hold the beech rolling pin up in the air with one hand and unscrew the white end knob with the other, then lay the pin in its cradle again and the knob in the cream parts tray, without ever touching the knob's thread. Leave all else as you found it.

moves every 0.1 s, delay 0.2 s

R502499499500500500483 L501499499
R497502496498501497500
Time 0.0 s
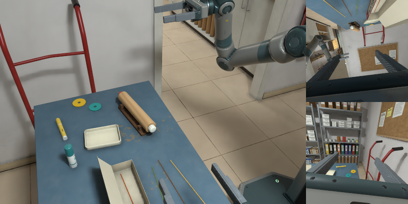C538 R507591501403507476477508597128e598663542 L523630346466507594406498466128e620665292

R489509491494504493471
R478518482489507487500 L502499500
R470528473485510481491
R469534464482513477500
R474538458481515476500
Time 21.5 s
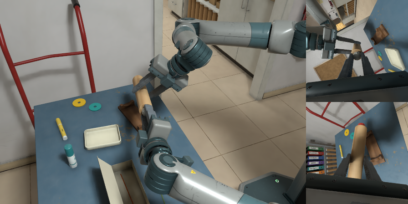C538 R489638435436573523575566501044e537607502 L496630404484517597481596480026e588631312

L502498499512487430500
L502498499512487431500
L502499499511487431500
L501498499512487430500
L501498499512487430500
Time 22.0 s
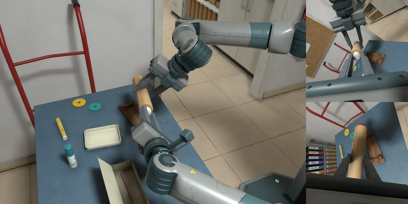C538 R490638435436573523575566501044e538607502 L496630404483517597573568500026e588625308

L501498498512487430500
L502498498512487430500
R502498499500501500500 L502498497512487430500
L502498497512487430500
L502498497511487431500
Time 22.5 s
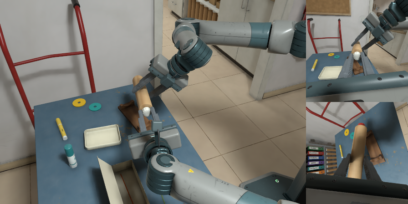C538 R490638435436573523575566501044e538607502 L496630403484517597597484519026e587617306

L501498497511487432500
L502498497510488439500
L502499497509490450500e496477502
L501499497506494468500
L501499497503497484500
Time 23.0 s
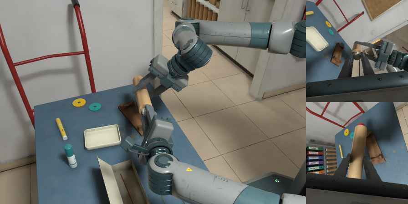C538 R490638435436573523575566500044e537607501 L497630403484518597529407522026e586609304

hold
L501498498500499499500
hold
hold
L502499498499500503513
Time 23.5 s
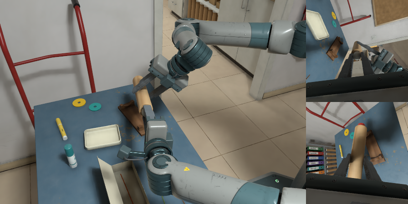C538 R490638434436573523575566500044e537607501 L497630403484517597507402519026e586604305

L502499499499500507500e499500501
L502499500497502517500
L502499501496505528500e498503504
L501499501493508544500
L501499501490511557500e499520505
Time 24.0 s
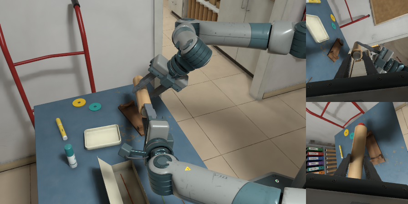C538 R490638435436573523575566500044e537608501 L497630403483518597518404521039e586603304

L502499501489512566500
L502499500488512569500
L502499499488512570500
L502499499488512571500
L502498499488513571500
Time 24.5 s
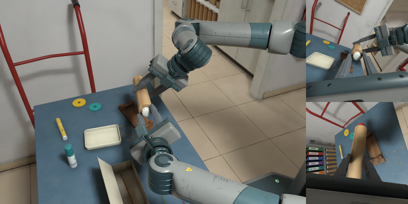C538 R490638435436573523575566500044e537607501 L496630403483518597585453523039e586610305

L501499499488513571500
L501499500488513571500
L501499500489513571500
L502499500489513571500
L502498500489513570500
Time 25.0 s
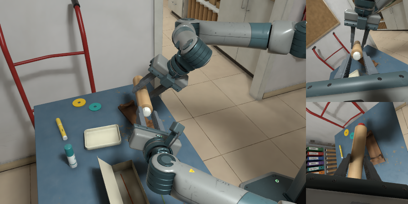C538 R490638435436573523575566500044e537607501 L496630403483518597586551505039e587618305

L502498500488512570500
L502499499488512571500
L502499499488512571500
L502499499488513571500
L502498500488513571500
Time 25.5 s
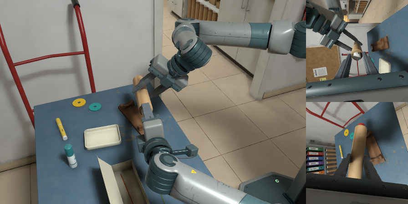C538 R490638435436573523575566500044e537607501 L496630403483518597502598482039e588626308

L502499500488513571500
L502498500489513571500
L501499499489513570500
L501498499488513570500
L502499500488513571500
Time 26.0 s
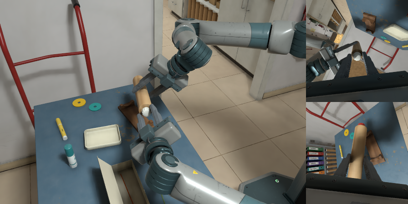C538 R490638435436573523575566500044e537607501 L496630403483518597416548477039e588633312

L502498500488513571500
L502498500488513571500
L502499500488513571500
L502499500488513571500
L502499499488513571500
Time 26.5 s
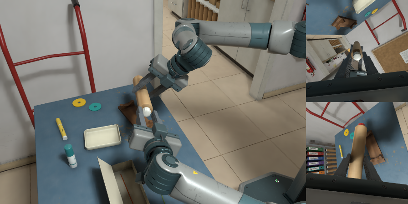C538 R490638435436573523575566500044e537607501 L496630403483518597409460492039e588637316

L502498499489512569500
L502499499490511563500
L502498500491510553500
L501498500493507538500
L501498500496504524478
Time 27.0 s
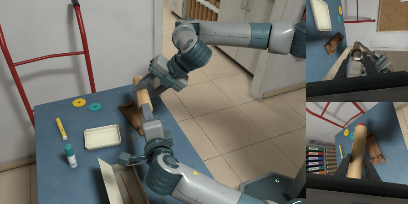C538 R490638435436573523575566500044e537607501 L496630403483517597492402516039e588641319

L502499499498502512500
L502499499499500504500
L502499499501499496500
L502499499502498488500
L502499499504496475500
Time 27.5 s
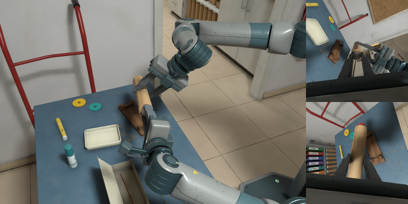C538 R490638435436573523575566500044e537608501 L496630403483518597520404521026e588641321

L502499499506493462500
L502499499509490448500
L502499499511489438500
L502498499512488433500
L502498499512488431500
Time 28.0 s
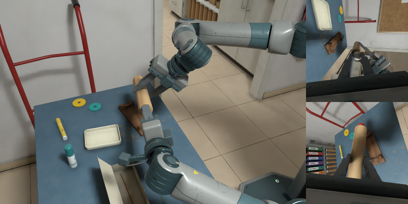C538 R490638435436573523575566500044e537607501 L496630403483517597473405512026e588641319

L502498499512487431500
L502498499512487430500
L502498499512487430500
L502498499513487430500
L502499499513487430500
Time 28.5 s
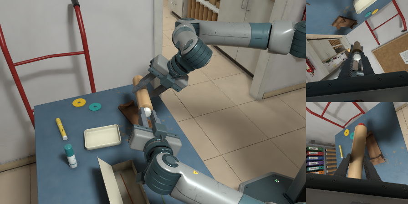C538 R490638435436573523575566501044e537607501 L496630403483518597405470489026e588637316

L502499499512487430500
L501498499512487430500
L502498499512487431500
L502499499512486431500e498486491
L502498499512486430500
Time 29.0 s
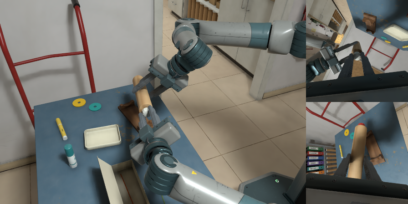C538 R490638435436573523575566501044e537607501 L496630403484518597428566476026e588632312

L502499499512487430500
L502498499512487430500
L501499499512487430500
L501498499511487430500
L502498499511487430500
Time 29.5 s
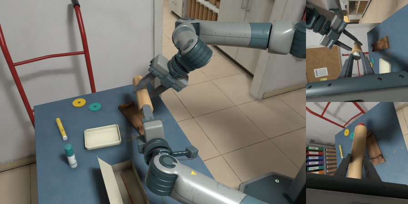C538 R490638435436573523575566501044e537607502 L497630403484517597521597486026e588627308

L502498499512487431500
L502499499512487431500
L502499499512487430500
L501498499512487430500
L502498498511487430500
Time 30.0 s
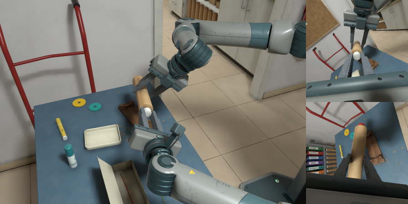C538 R490638435436573523575566501044e537607502 L497630403484517597593534510026e587619306

L502498498511487430500
L502498497512487430500
L502498497512487430500
L502498497511487432500
L501498497510488439500
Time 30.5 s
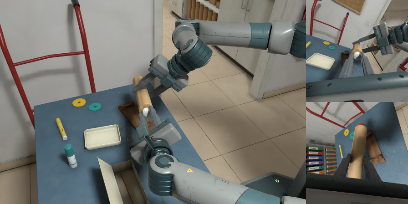C538 R490638435436573523575566501044e537607502 L497630403484517597575438524026e587611304

L501498497508490450500e496481504
L501499497506494468500
L501499497503497484500
hold
L501498497500499499500
